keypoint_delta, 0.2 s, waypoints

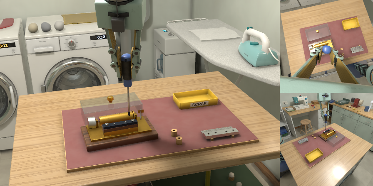R -52 395 1053, 1 94 33, 99 4 -14, 30. Camera 652, -1 41 91, 100 3 0

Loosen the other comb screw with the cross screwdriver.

R487501505559501497496499491
